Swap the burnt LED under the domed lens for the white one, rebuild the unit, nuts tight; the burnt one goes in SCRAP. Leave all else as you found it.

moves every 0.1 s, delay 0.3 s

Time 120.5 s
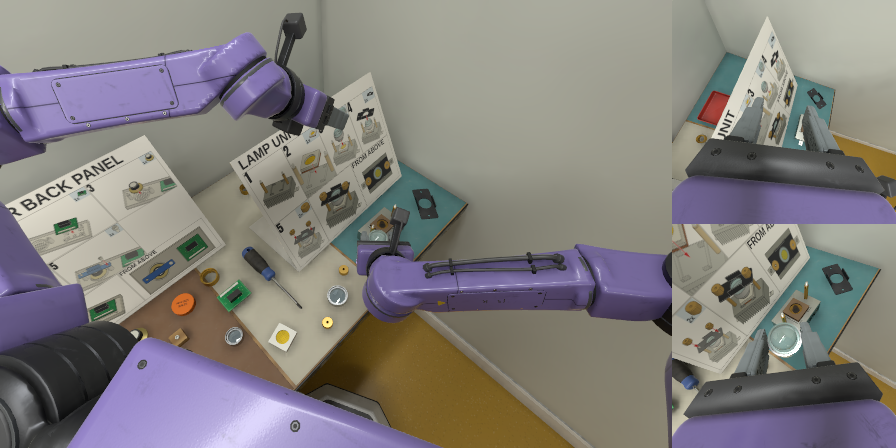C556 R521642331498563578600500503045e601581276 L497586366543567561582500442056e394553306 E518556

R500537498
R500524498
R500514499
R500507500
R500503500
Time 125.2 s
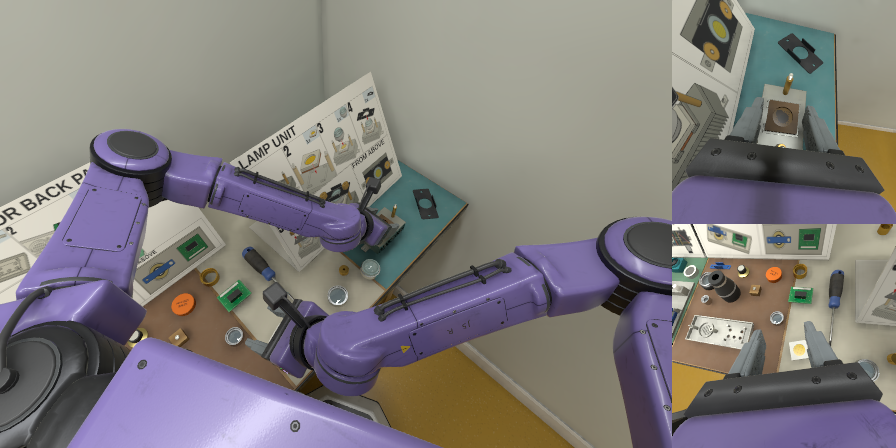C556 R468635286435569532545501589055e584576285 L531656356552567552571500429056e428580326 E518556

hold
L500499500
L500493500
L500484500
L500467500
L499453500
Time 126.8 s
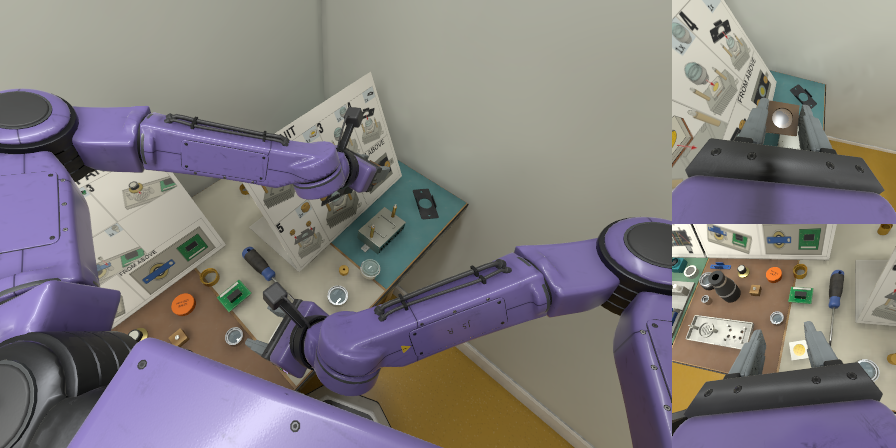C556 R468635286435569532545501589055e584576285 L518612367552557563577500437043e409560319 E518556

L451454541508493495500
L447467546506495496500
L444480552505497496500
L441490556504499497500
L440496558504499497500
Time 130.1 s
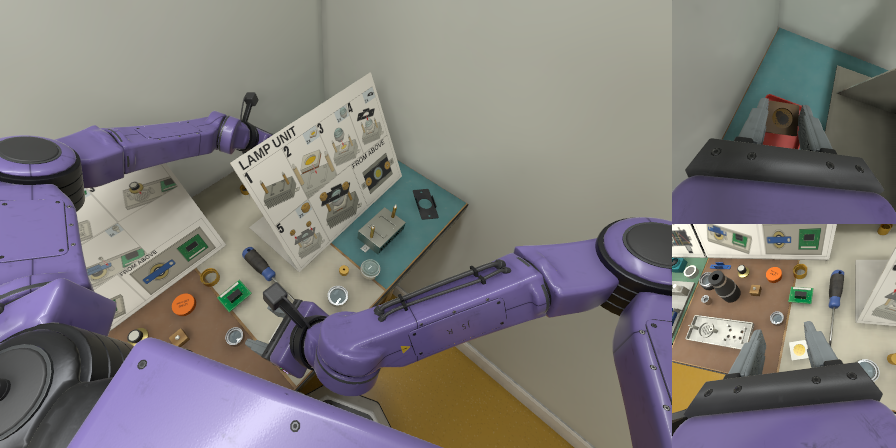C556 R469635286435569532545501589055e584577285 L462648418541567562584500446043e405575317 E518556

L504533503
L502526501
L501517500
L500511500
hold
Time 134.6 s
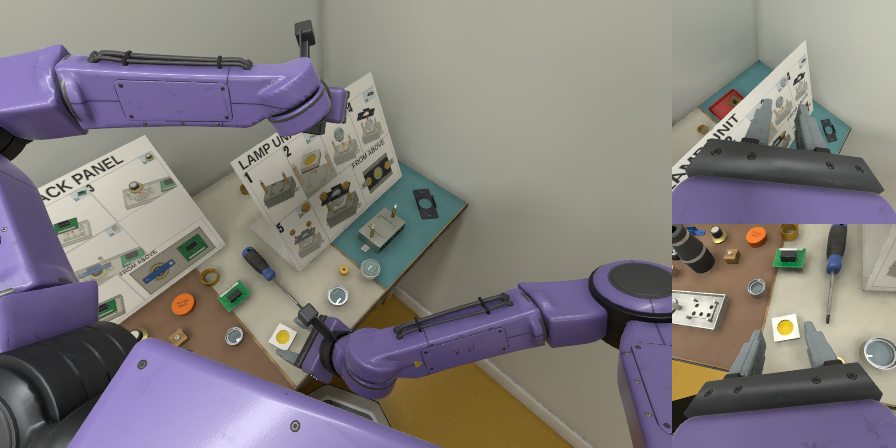C556 R477657287435569532545501589055e591591279 L496589373510565575599499488034e409544313 E518556

L464500456474450492500
L466500456476450489500
L469500456477450486500
L470499456479450483500
L472498457482450480500
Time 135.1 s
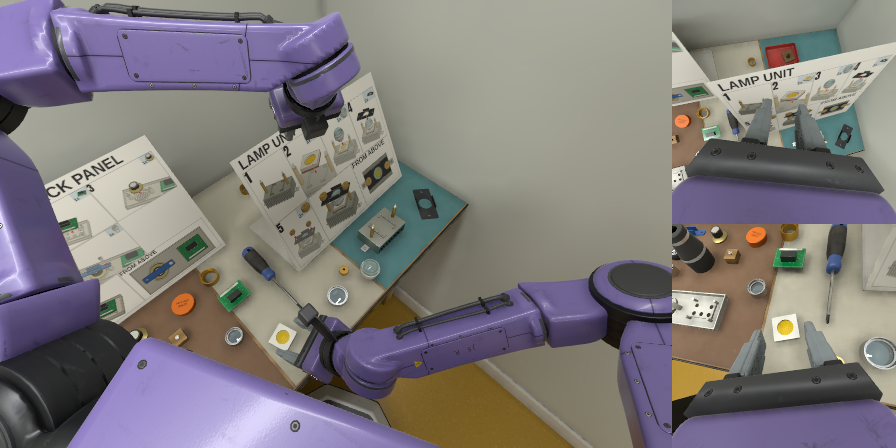C556 R477657287435569532545501589055e591591279 L481589356476587543586498551034e413537312 E518556

L474498459485451478500
L476498462488453477500
L479498467491459479500
L484498475494467483500
L490499484496478489500
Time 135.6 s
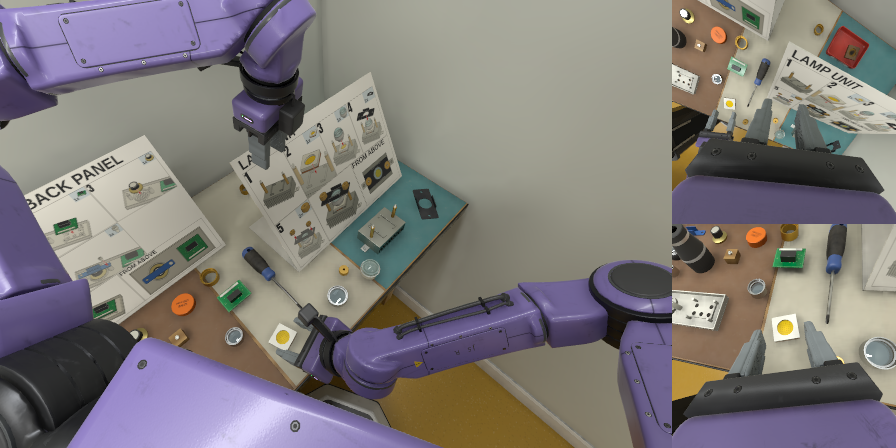C556 R477657287435569532545501589055e591591279 L471589340485599507536499593034e401545308 E518556

L495499492
hold
L500500499499498499500
hold
hold
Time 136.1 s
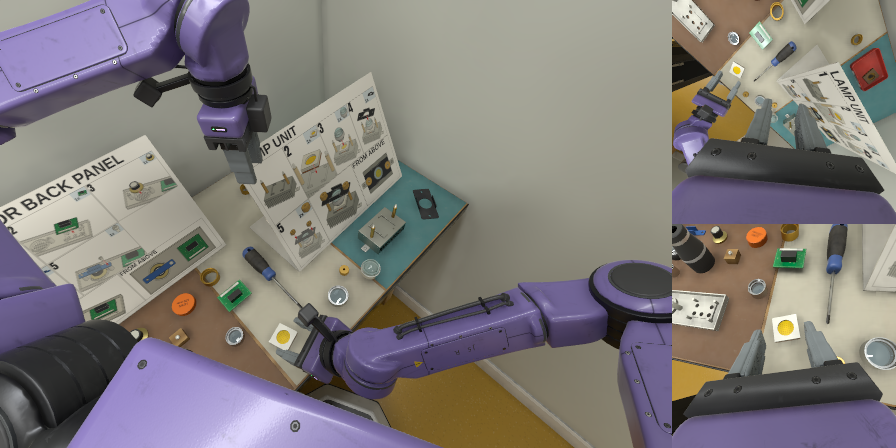C556 R477657287435569532545501589055e591591279 L467589334499600500506500600034e391552303 E518556

hold
R496505502500500499500
R492510504
R487516506
R484519507
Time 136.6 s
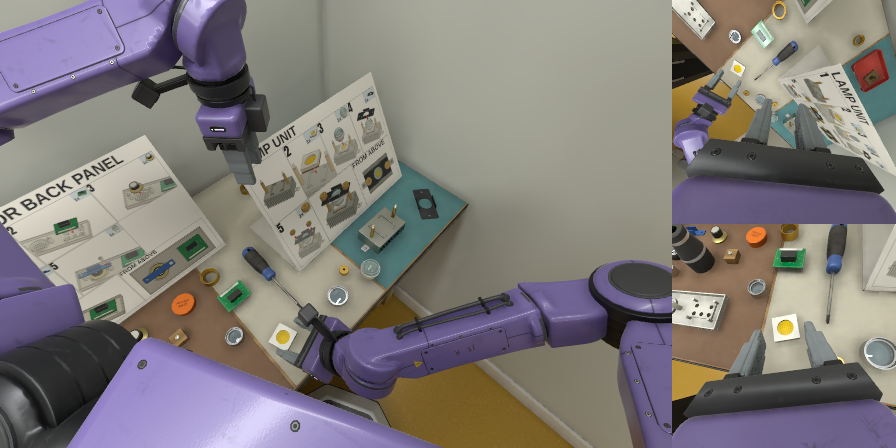C556 R477658287435569532545501589055e591591279 L467589333500600499506501600034e391552302 E518556

R485518507
R487515506
R491510505
R494506503
R497504502
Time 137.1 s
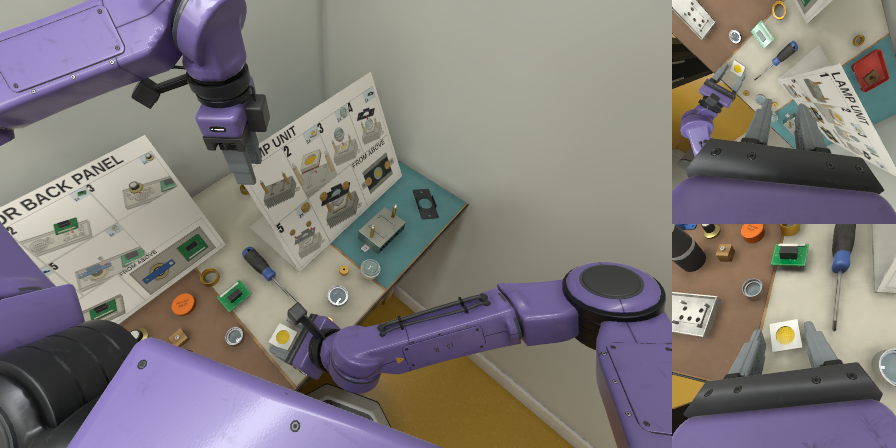C556 R472664290436570532545500589055e585596281 L467589333500600499506501600034e391552302 E518556

R498502501500499500478
hold
hold
hold
R500499500
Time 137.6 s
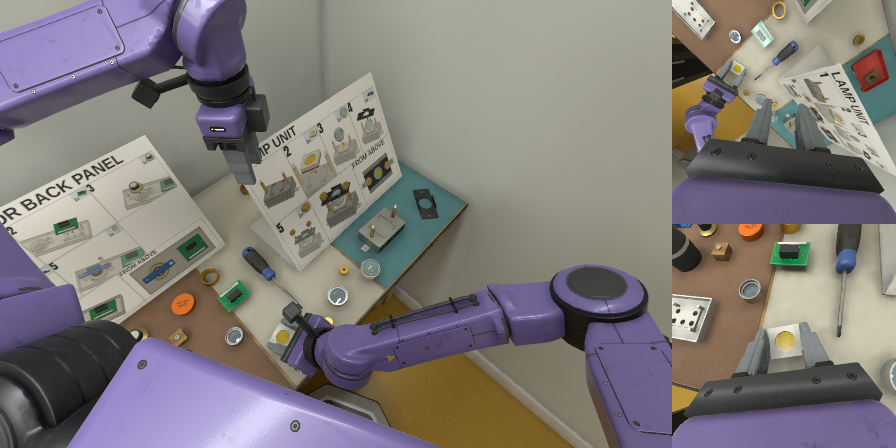C556 R470666291436570532544500590043e583597281 L466589333500600499506501600034e391552302 E518556

R500494500
R500487500
R500473500
R500460500
R501449500500501500500
R502445502500503500500
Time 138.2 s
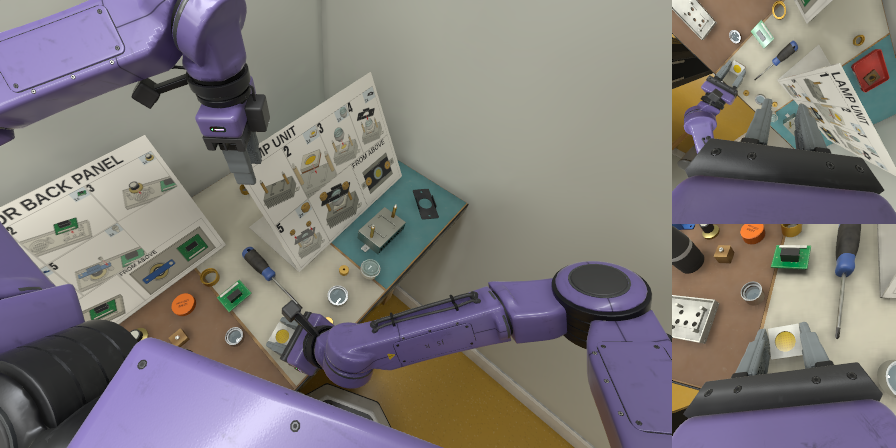C556 R470663291436570532544500590043e584594282 L466589333500600499506501600034e391552302 E518556

R508449510501508499500
R515457520501515499500
R527469534501525498500
R537480545500534498500
R545488554500541497500
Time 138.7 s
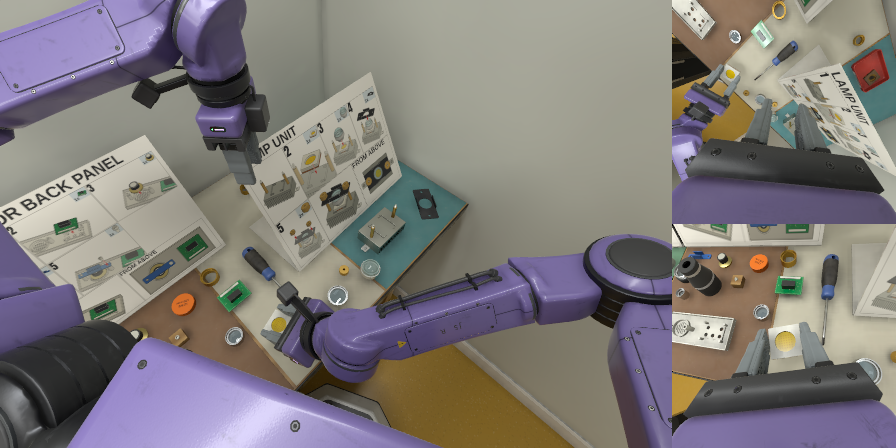C556 R472643293438570536550499586043e586581284 L467589333500600499506501600034e391552302 E518556

R550492560500545497500
R553494562500548497500
R554496561500549497500
R555496560500549497500
R556496559499549497500
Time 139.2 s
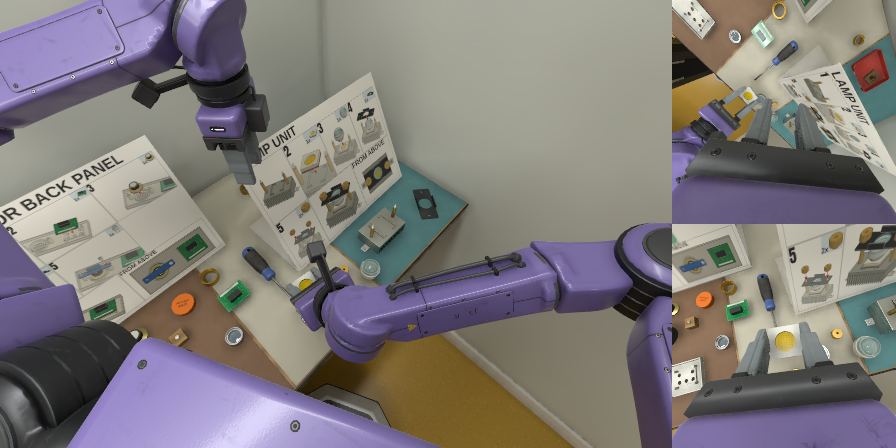C556 R489638313466572561586498550043e588576283 L466589333500600499506501600034e391552302 E518556

R556496557498549497500
R556495556498549497500
R554496555498549498500
R553497553498548498500
R548501547498544499500
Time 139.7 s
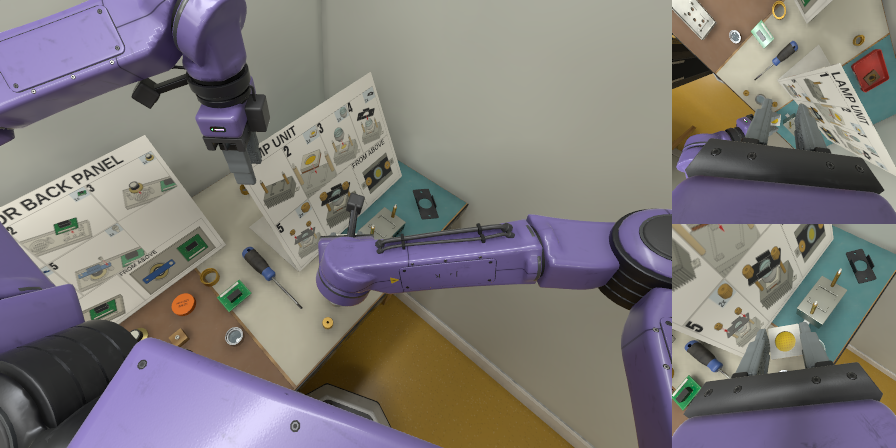C556 R510636336513574566599494488043e583572285 L466589333500600499506501600034e391552302 E518556

R541507539498538499500
R530516528499528499500
R521525519499519499500
R512533510
R506537505
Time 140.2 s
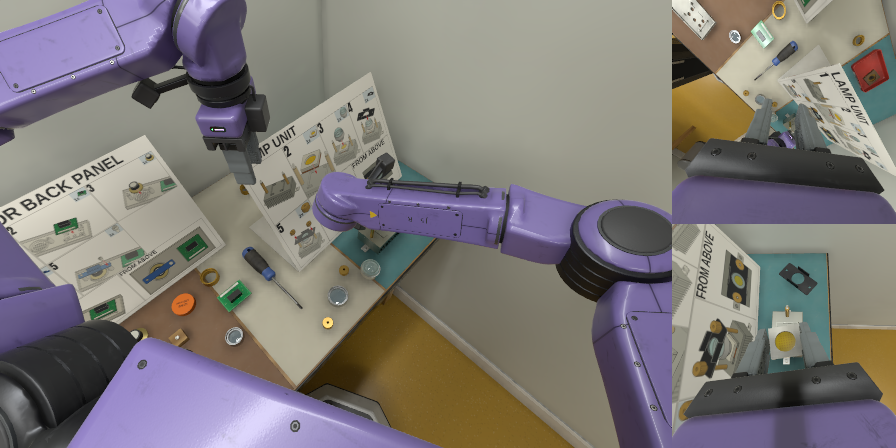C556 R528637353547575547577491437043e573573288 L467589333500600499506501600034e391552302 E518556

R502536502
R501531500
R500523500
R500515500
hold
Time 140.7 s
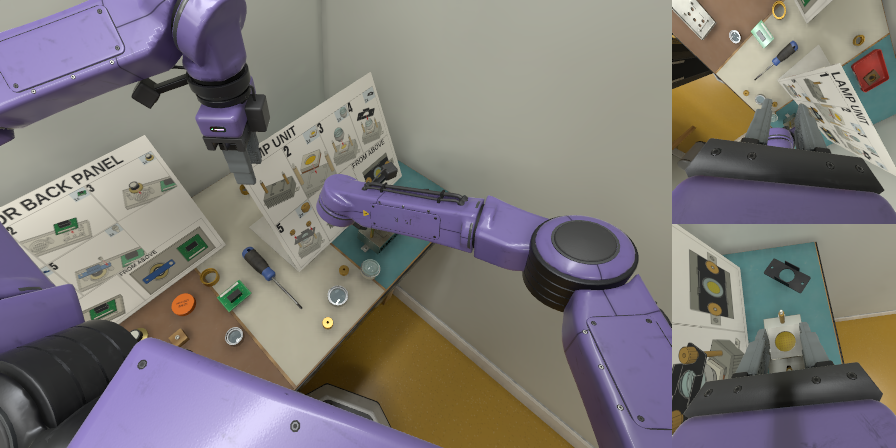C556 R531650356551575542571490430043e568582288 L466589333500600499506501600034e391552302 E518556

hold
hold
hold
R500500499
hold
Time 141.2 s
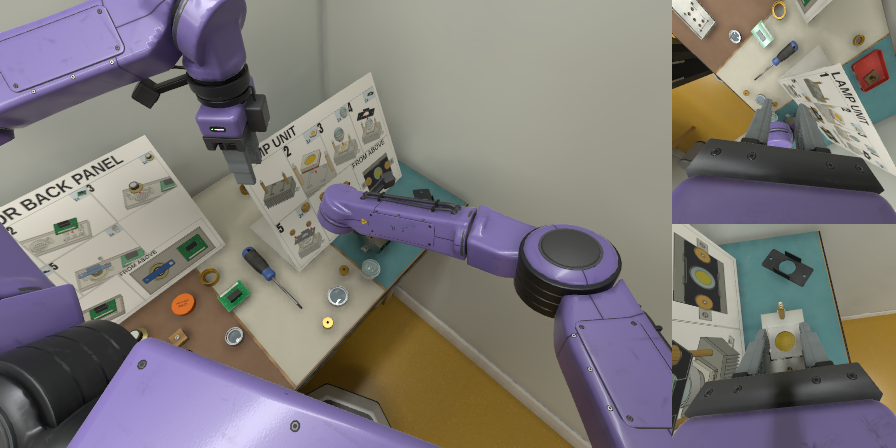C556 R531654356551575542571491430043e567584288 L466589333500600499506501600034e391552302 E518556

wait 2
R500503500
R500506500501501501500
R499506501
R498504501501500501500
R499502501503500504500
R499502500506500507500
R501502501506500507500
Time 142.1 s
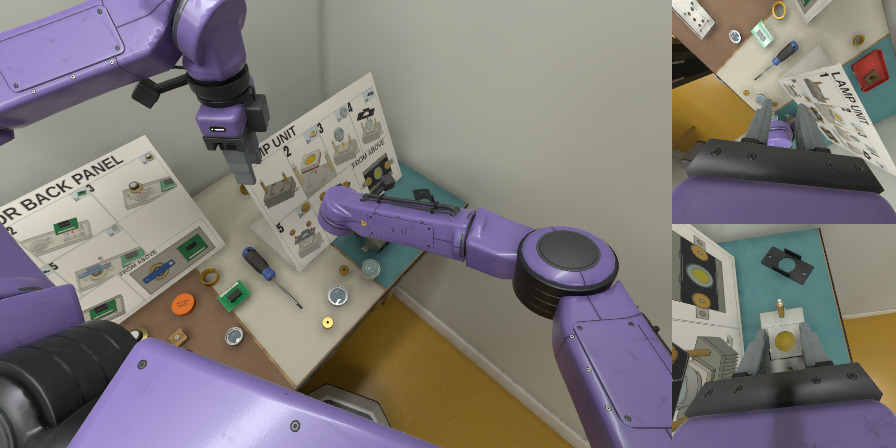C556 R531656356551575542571492430043e567585288 L466589333500600499506501600034e391552302 E518556

R502501502504500504500
R502501502504500500500
R500501501505500497500
R500501499506500495500
R500501499505500495500
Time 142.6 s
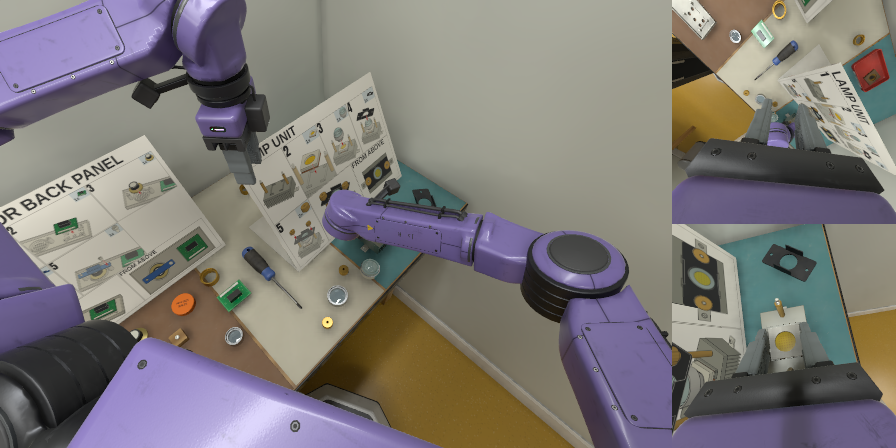C556 R531656357546576546571500429043e571586287 L466589334500600499506501600034e391552303 E518556

R500502499
R499502499
hold
hold
hold
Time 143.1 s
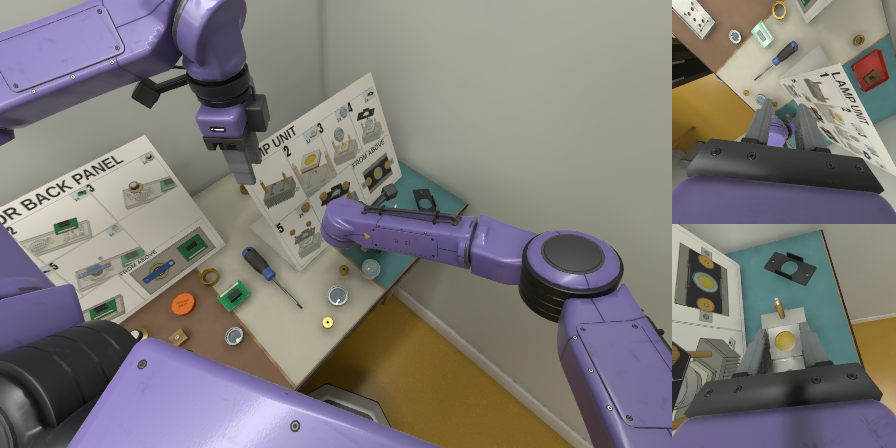C556 R531657356550570551571500429043e569586287 L466589333500600499506501600034e391552302 E518556

hold
R499502499500500500513
hold
R500501500
hold
R499498499
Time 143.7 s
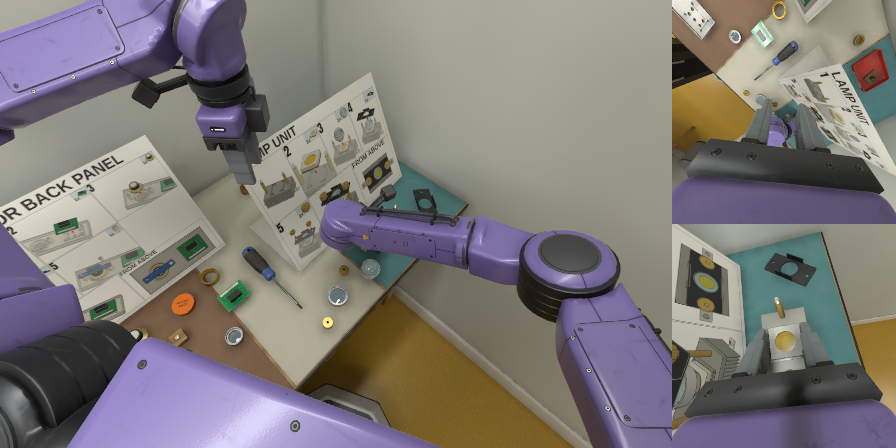C556 R531657356551570551571500429056e569586287 L466589333500600499506501600034e391552302 E518556

R498495497
R494487493
R489476488
R486467482500497500500
R484461476501493500500
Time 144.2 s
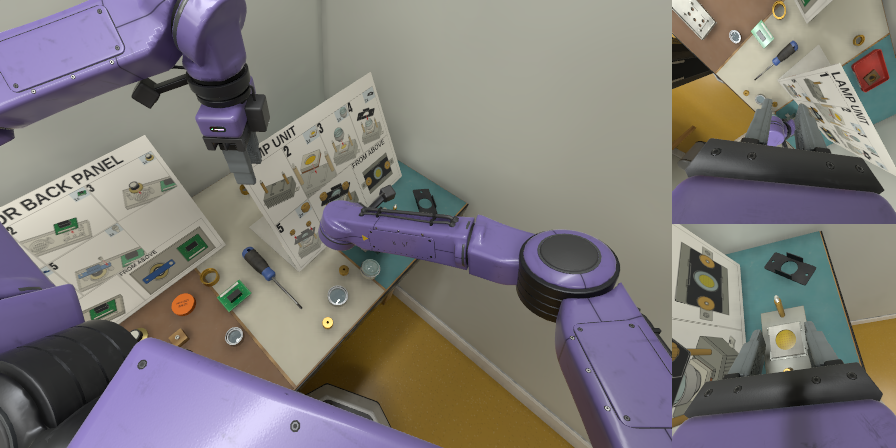C556 R530656355551570551571500429056e569586287 L466589333500600499506501600034e391552302 E518556

R486463469501485499503
R489470461502476498500
R492480453503466497500
R494489446504457497500
R495497442504454498500
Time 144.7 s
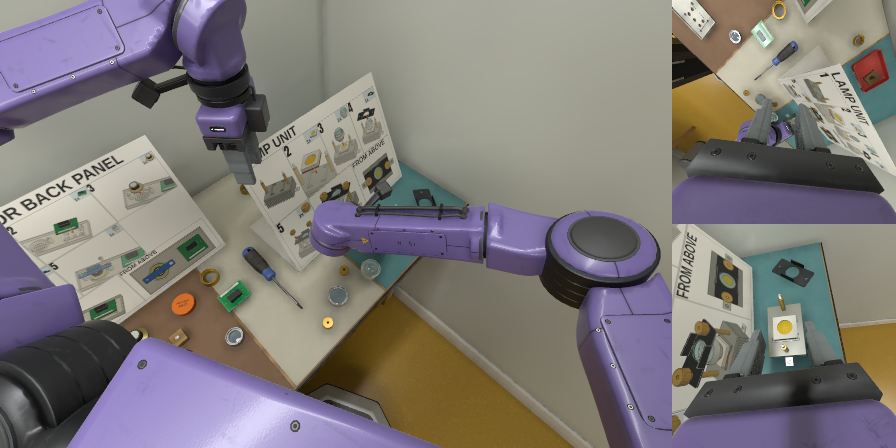C556 R525643346544569558580501439059e575575288 L467589333500600499506501600034e391552302 E518556

R495505442504455499500
R495514448503461500500
R495523459503470500500
R496529472502480500500
R497532484
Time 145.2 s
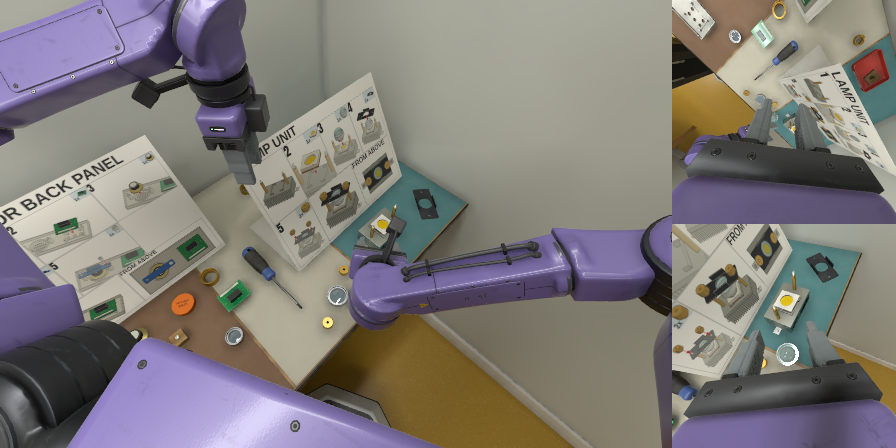C556 R522642326506564577600500492059e594570280 L466589334500600499506501600034e391553303 E518556

R498528492500495500500
R500520496
R500512498
hold
R500503499
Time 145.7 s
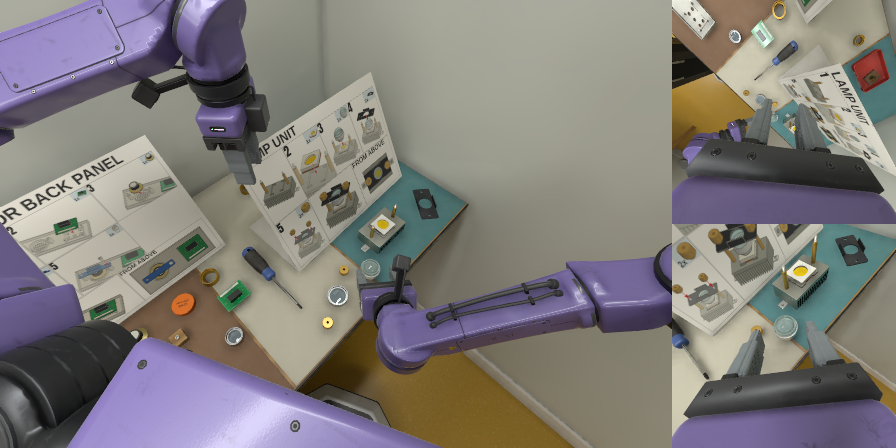C556 R521652318493562578600500509059e598576278 L466589333500600499506501600034e391552302 E518556

hold
hold
hold
R500506506
R499511513
R498518520
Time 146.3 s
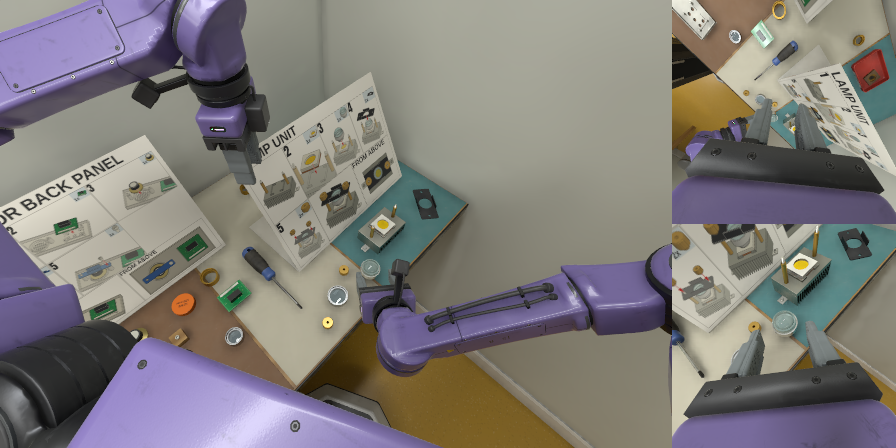C556 R521654318493563578600500509059e598577278 L466589333500600499506501600034e391552302 E518556

R498520524
R498519523499500500500
R498516520
R499512514
R499508509
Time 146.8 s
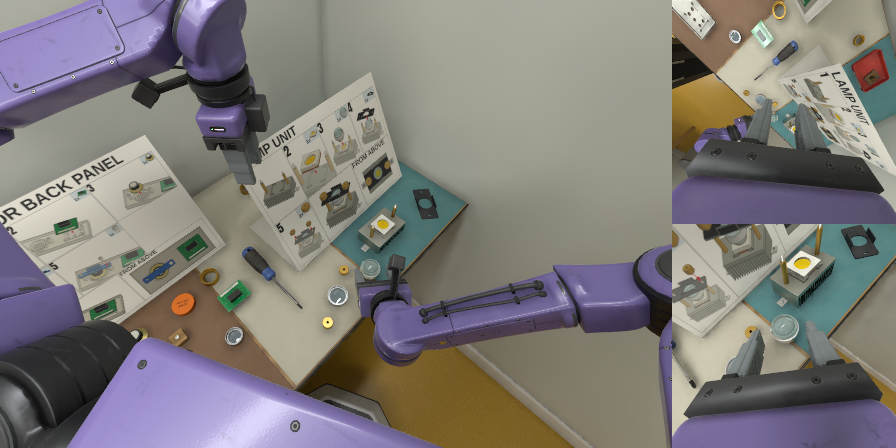C556 R521659324493563578600500509059e596581279 L466589333500600499506501600034e391552302 E518556

R500504505
R500502503500500500476
hold
hold
hold
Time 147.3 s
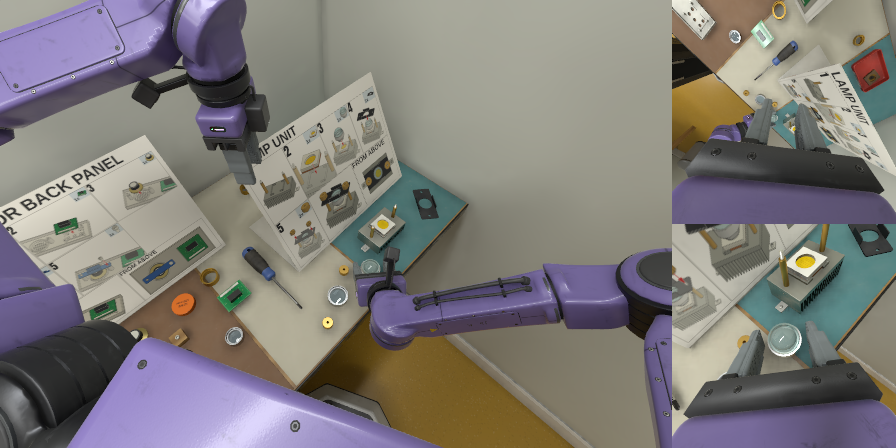C556 R520663329493563577600500509059e595584279 L466589333500600499506501600034e391552302 E518556

R500499500
R500493500
R500485500
R500470500
R500456500
R500446502500501500500
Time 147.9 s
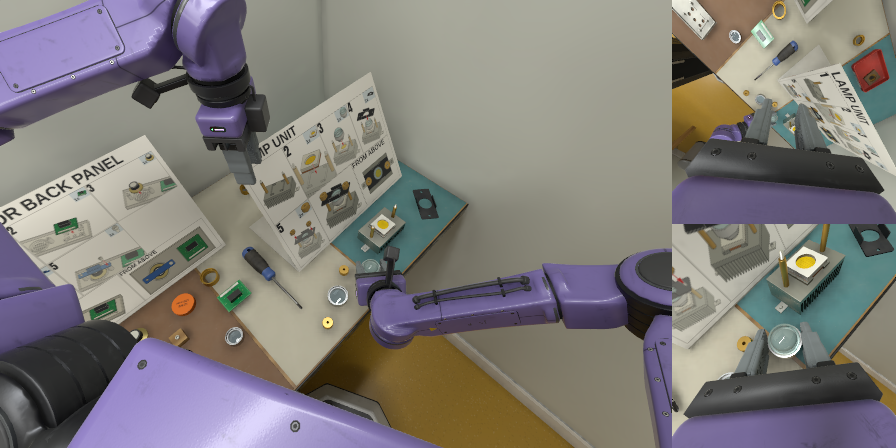C556 R520662329493563577600500509045e595583279 L466589333500600499506501600034e391552302 E518556

R502443505500504500500
R506448515500512500500
R510456526501522500500
R515468540500535500500
R519478550500545499500
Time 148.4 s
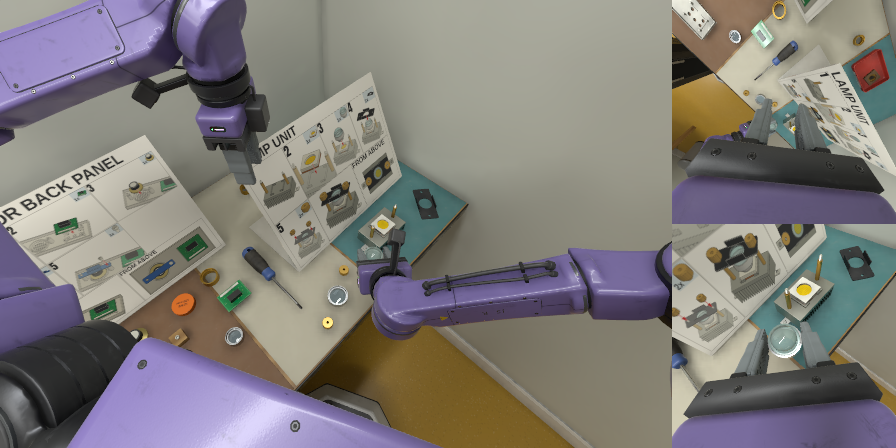C556 R521645330494563577600500507045e598571278 L466589334500600499506501600034e391552302 E518556

R520487554500550500500
R519494551500549500500
R516504540500541500500
R512515529501531500500
R507527516501519500500
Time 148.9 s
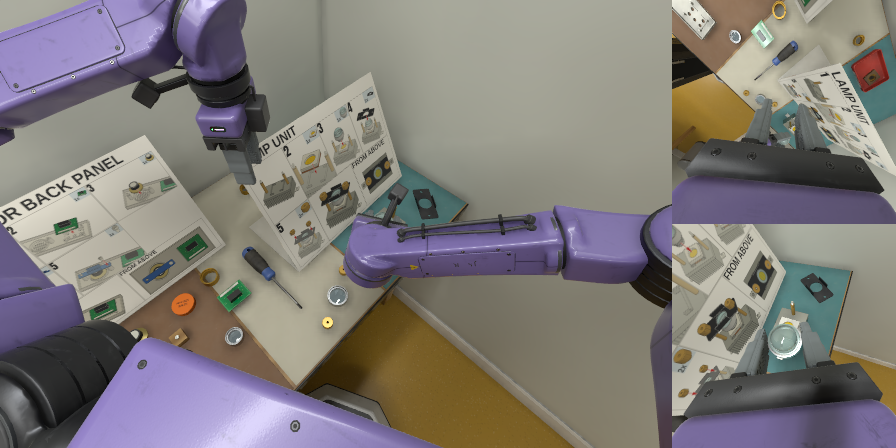C556 R528635347533563570591500458045e581568286 L467589333500600499506501600034e391552302 E518556

R504535508
R502537503
R501534501
R500526500
R500517500
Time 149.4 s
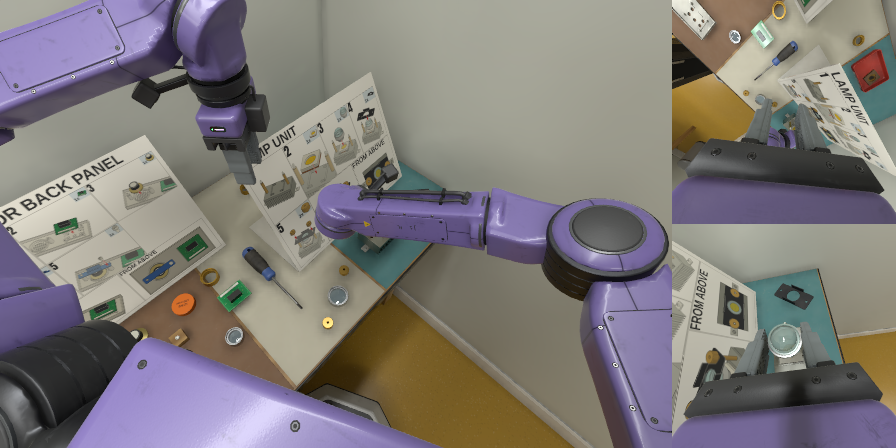C556 R531642357554563555571500430045e569576288 L467589333500600499506501600034e391552302 E518556

R500510499
hold
hold
R500501500
hold
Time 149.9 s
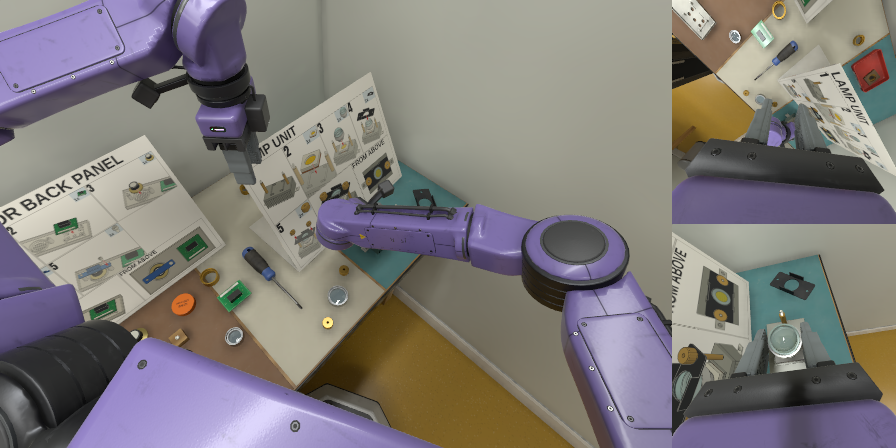C556 R531651357555563555571500430045e567580288 L467589333500600499506501600034e391552302 E518556

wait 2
R499500499
hold
R498502499
R499503499
R499504499
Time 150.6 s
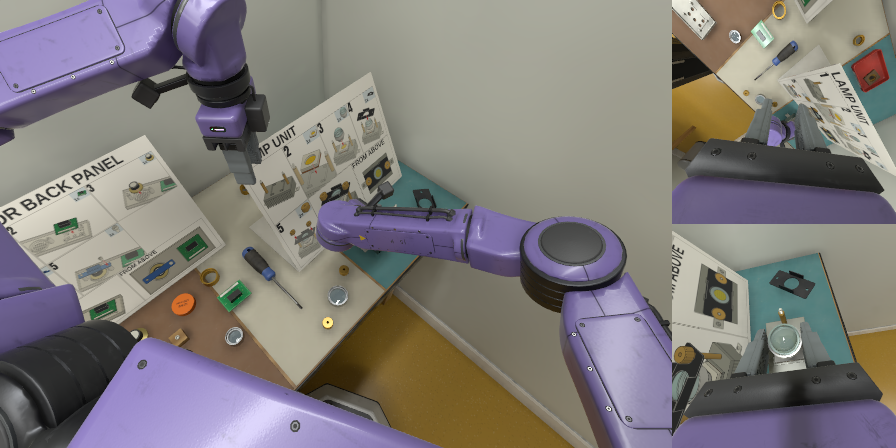C556 R531651357555563555571500430045e567581288 L466589333500600499506501600034e391552302 E518556

R500504500
R500503500
hold
hold
R500501499500500500513
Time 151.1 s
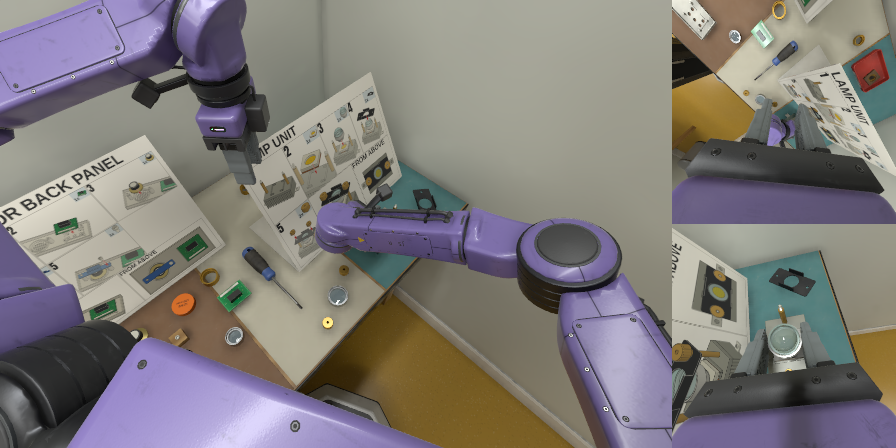C556 R531653357555563555571500430045e567582288 L466589333500600499506501600034e391552302 E518556

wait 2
R500500500
R500499500
R498496498
R495492494
R490482489
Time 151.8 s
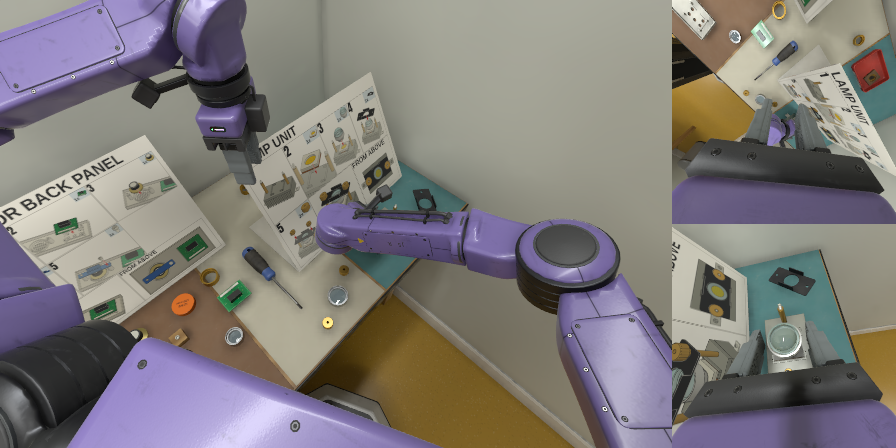C556 R531653356555563555571500430058e566582288 L466589333500600499506501600034e391552302 E518556

R487473485500498500500
R493468488500493500500
R505469495500488500504
R523477508499480500500
R539486520499473500500
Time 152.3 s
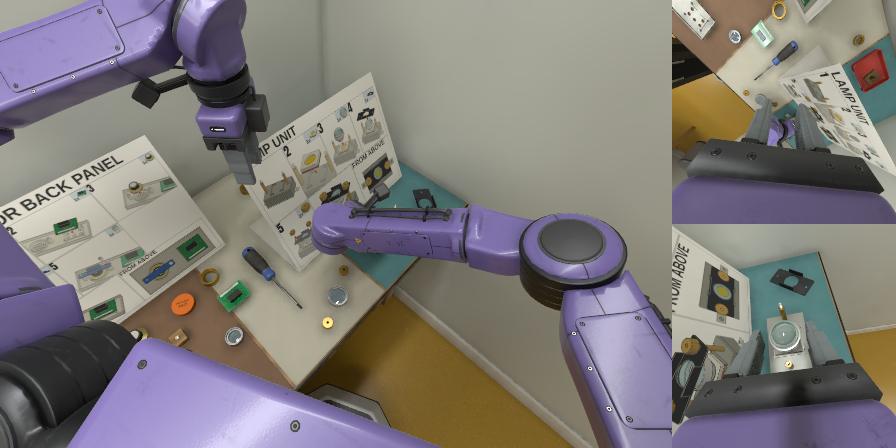C556 R528647353554563556572500431058e567576289 L466589333500600499506501600034e391552302 E518556

R551493529499467500500
R557497532500463500500
R560499532500462500500
R559501531500462501500
R553507528500466501500
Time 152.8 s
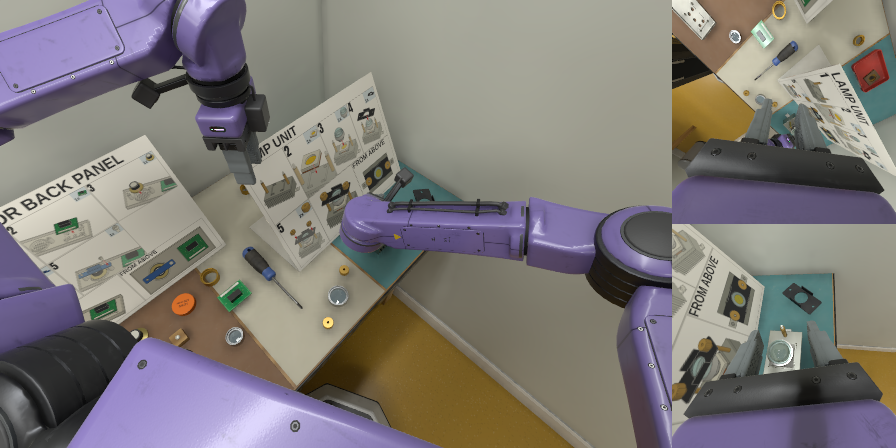C556 R539640358534564569590499456062e591573282 L466589333500600499506501600034e391552302 E518556

R546514524500471501500
R533526519500479500500
R522536514500486500500
R511541509
R505540505
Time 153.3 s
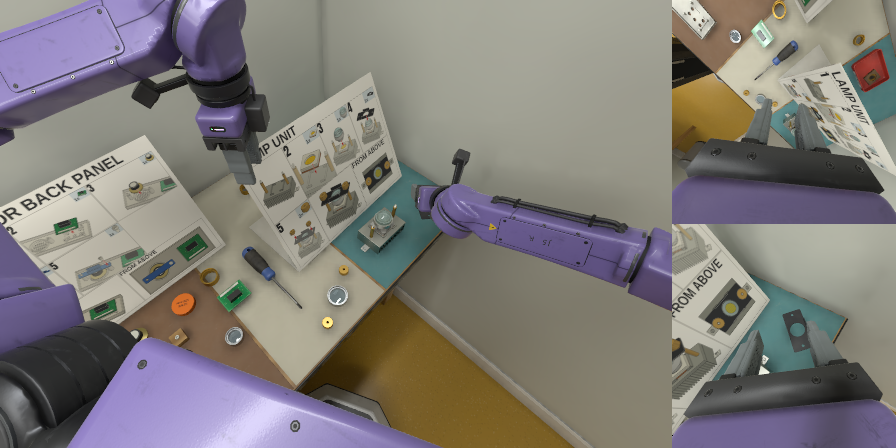C556 R559642370500565576600500500062e611576268 L466589334500600499506501600034e391552303 E518556

R501531503
R501520501
R500511501
hold
hold
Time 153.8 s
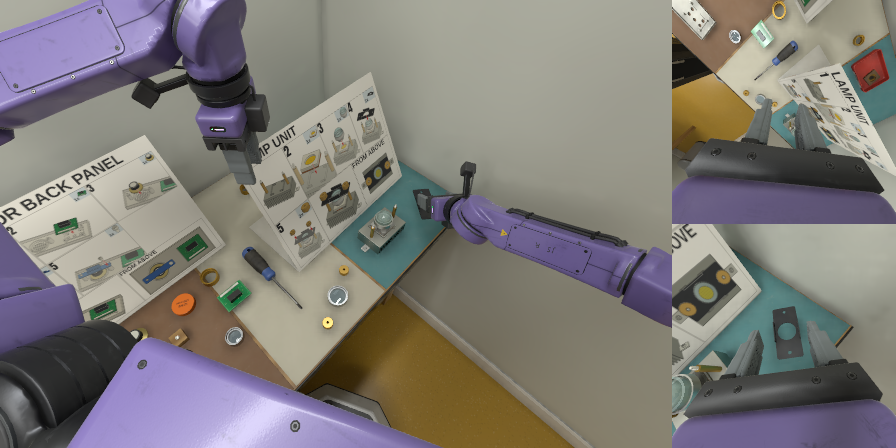C556 R564656373493565576600500509062e609584268 L466589333500600499506501600034e391552302 E518556

hold
hold
R500505504
R499510510
R498515516
R498517519
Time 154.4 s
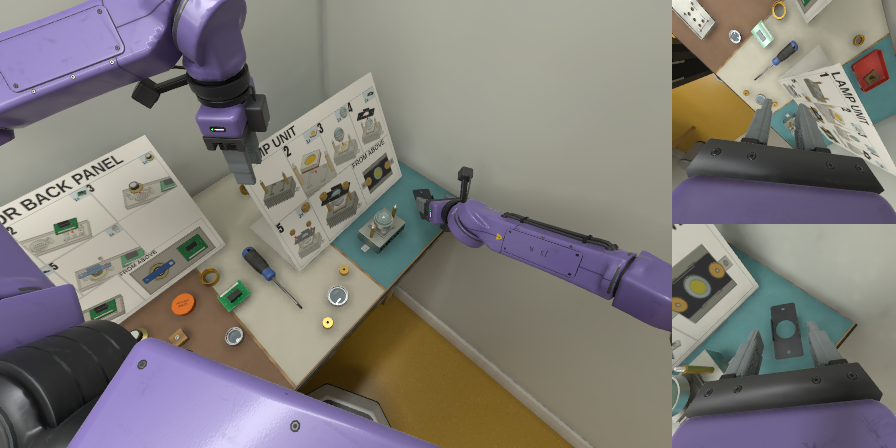C556 R564658373493565576600500509062e609585269 L466589333500600499506501600034e391552302 E518556

R498516518501500501500
R498513515
R499509511
R500505507
R500504504
